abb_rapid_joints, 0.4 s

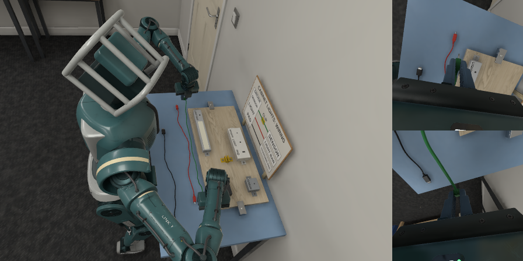R joints 102 64 -115 132 77 -91 -18, 334 -297 153, 1 -29 -96, 100 -6 3, 11. L joints 106 69 -119 131 77 -90 -24, 335 328 157, 1 29 -96, 100 7 4, 11. Torso joints 469. Base. Camera 87 -602 1129, 22 58 -79, 97 -19 13
T_ROB_R: MoveAbsJ [101.6,63.7,-114.7,131.7,77.3,-91.2,-18.1], vmax, fine, tool0;
T_ROB_R: g_MoveTo 10.7;
T_ROB_L: MoveAbsJ [106.1,69.3,-118.5,131.2,76.7,-90.5,-23.5], vmax, fine, tool0;
T_ROB_L: g_MoveTo 10.7;
Set_torso [468.9];
Set_base [0.0,0.0,0.0];

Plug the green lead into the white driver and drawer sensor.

T_ROB_R: MoveAbsJ [106.5,67.1,-108.7,124.0,91.4,-82.7,-28.5], vmax, fine, tool0;
T_ROB_R: g_MoveTo 0.0;
T_ROB_L: MoveAbsJ [109.2,71.4,-110.5,123.0,92.0,-83.5,-33.3], vmax, fine, tool0;
T_ROB_L: g_MoveTo 0.0;
Set_base [0.2,0.0,0.0];
